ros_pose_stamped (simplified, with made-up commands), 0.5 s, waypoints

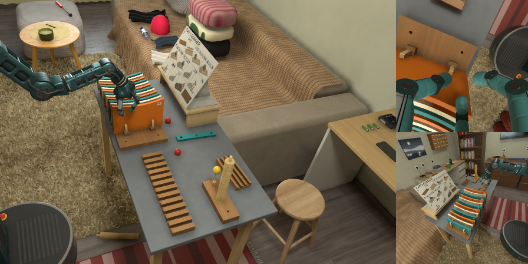R 596 43 990, 0 0 -100, -99 15 0, 35, tips 0 -25 153, 23 13 152, -22 13 153. Base. Camera 283 -1204 2014, 37 65 -66, 91 -41 11
pose: {position: {x: 0.5962, y: 0.0428, z: 0.9896}, orientation: {x: 0.651, y: -0.759, z: -0.002, w: 0.000}}
gripper: {position: 0.0348}
thumb: {thumb_x: 0.0000, thumb_y: -0.0250, thumb_z: 0.1526}
index: {index_x: 0.0231, index_y: 0.0134, index_z: 0.1525}
middle: {middle_x: -0.0219, middle_y: 0.0126, middle_z: 0.1528}
base: {forward: 0.0000, left: 0.0000, turn_left: 0.000}

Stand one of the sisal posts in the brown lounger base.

pose: {position: {x: 0.5962, y: 0.0428, z: 0.9896}, orientation: {x: 0.333, y: -0.943, z: -0.006, w: 0.004}}
gripper: {position: 0.0279}
thumb: {thumb_x: 0.0000, thumb_y: -0.0231, thumb_z: 0.1526}
index: {index_x: 0.0212, index_y: 0.0126, index_z: 0.1524}
middle: {middle_x: -0.0197, middle_y: 0.0112, middle_z: 0.1525}
base: {forward: 0.0003, left: 0.0000, turn_left: 0.000}
